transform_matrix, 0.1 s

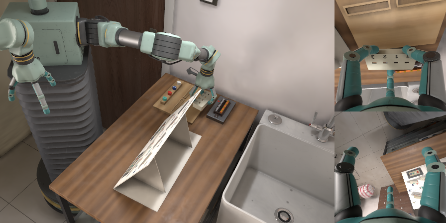R 383 22 1175, 0 0 -100, 0 100 0, 142, tips 0 -82 147, 71 41 147, -71 41 147. L 165 678 935, -1 0 -100, -97 26 1, 63, tips 0 39 146, 33 -18 146, -37 -21 146. Base. Camera 1175 326 1853, -71 13 -70, 13 99 6
right matrix: -1.000 0.002 -0.003 0.383 0.002 1.000 0.000 0.022 0.003 0.000 -1.000 1.175; gripper: 0.142; thumb: 0.000 -0.082 0.147; index: 0.071 0.041 0.147; middle: -0.071 0.041 0.147
left matrix: -0.258 -0.966 -0.005 0.165 -0.966 0.258 0.000 0.678 0.001 0.005 -1.000 0.935; gripper: 0.063; thumb: 0.000 0.039 0.146; index: 0.033 -0.018 0.146; middle: -0.037 -0.021 0.146
base: 0.000 0.000 0.000

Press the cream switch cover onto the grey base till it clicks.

right matrix: -1.000 0.002 -0.002 0.383 0.002 1.000 0.000 0.023 0.002 0.000 -1.000 1.175
left matrix: -0.182 -0.983 -0.009 0.167 -0.983 0.181 0.006 0.738 -0.004 0.010 -1.000 0.934; gripper: 0.049; thumb: 0.000 0.034 0.145; index: 0.026 -0.015 0.144; middle: -0.027 -0.014 0.144
